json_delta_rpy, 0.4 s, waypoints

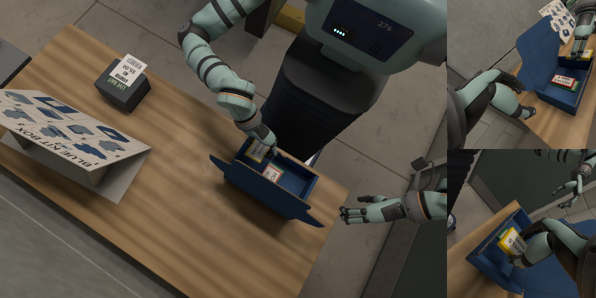R 431 -67 979, 13 0 -99, 0 100 0, 43, tips 12 14 104, 18 71 108, 4 69 106. L 457 193 1048, -10 -34 -94, -88 46 -8, 41, tips 12 -12 105, 17 -66 106, 3 -66 105. Base. Camera 704 -40 1732, -27 -13 -95, -54 84 4

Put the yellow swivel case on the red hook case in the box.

{"right": {"position": {"x": 38.3, "y": 67.8, "z": -8.0}, "rotation": {"roll": 0.4, "pitch": -0.4, "yaw": -0.1}, "grip": 0.35, "thumb": {"thumb_x": 1.0, "thumb_y": 16.0, "thumb_z": -3.0}, "index": {"index_x": -0.1, "index_y": -1.5, "index_z": 0.1}, "middle": {"middle_x": -0.3, "middle_y": -15.1, "middle_z": -3.3}}, "left": {"position": {"x": 62.7, "y": -13.2, "z": 21.4}, "rotation": {"roll": -9.4, "pitch": 9.0, "yaw": 21.9}, "grip": 0.38, "thumb": {"thumb_x": 0.3, "thumb_y": -5.9, "thumb_z": -0.1}, "index": {"index_x": 0.0, "index_y": 5.2, "index_z": 0.0}, "middle": {"middle_x": 0.0, "middle_y": 4.0, "middle_z": -0.2}}, "base": {"forward": -0.1, "left": 0.1, "turn_left": 0.0}}
